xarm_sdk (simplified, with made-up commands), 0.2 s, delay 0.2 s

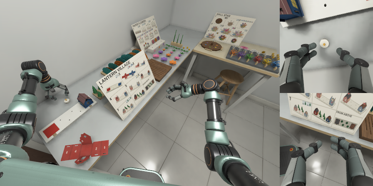R 596 -121 113, 21 76 -61, 98 -16 14, 22, tips 0 -20 145, 12 19 147, -12 19 146. L 511 604 84, 1 0 -100, -72 69 -1, 52, tips 0 36 145, 12 -34 147, -12 -34 147. Base. Camera 129 12 657, 64 8 -77, 13 -99 0
right.set_servo_cartesian([596.4, -120.6, 112.9, 167.5, -51.0, 90.7])
right.set_gripper_position(146)
right.move_thumb(0.0, -20.1, 145.5)
right.move_index(11.5, 18.6, 146.5)
right.move_middle(-11.5, 18.8, 146.4)
left.set_servo_cartesian([511.4, 604.3, 83.7, -179.6, 0.1, -133.8])
left.set_gripper_position(353)
left.move_thumb(0.0, 35.6, 145.2)
left.move_index(11.5, -33.9, 146.5)
left.move_middle(-11.5, -33.9, 146.8)
base.move(0.0, 0.0, 0.0)

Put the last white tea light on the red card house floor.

right.set_servo_cartesian([600.0, -120.8, 110.9, 167.6, -51.0, 90.6])
right.set_gripper_position(147)
right.move_thumb(0.0, -19.9, 145.9)
right.move_index(11.5, 18.1, 146.2)
right.move_middle(-11.5, 18.5, 146.6)
left.set_servo_cartesian([515.2, 603.5, 82.4, -179.6, 0.0, -133.8])
left.set_gripper_position(356)
left.move_thumb(0.0, 35.4, 145.7)
left.move_index(11.5, -34.0, 147.1)
left.move_middle(-11.5, -34.6, 147.0)
base.move(-0.2, 0.1, 0.0)
